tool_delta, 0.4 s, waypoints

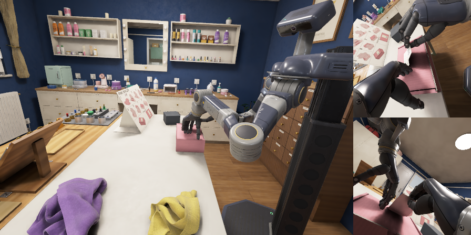R 137 307 910, -88 47 1, -47 -88 1, 0, tips 16 44 122, 21 54 124, 4 56 125, -13 63 121, -27 53 109. L 107 356 804, 4 99 -12, 33 -13 -93, 89, tips 15 6 124, 21 -99 125, 4 -98 125, -12 -100 122, -28 -99 105. Base. Camera 1251, 1 32 95, 100 -5 0

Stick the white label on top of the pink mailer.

R501502500t501508497i500494497m500498499r500500500l500500500 L500500504498501500501t500500500i500500500m500497501r500500500l500499499 B500500500
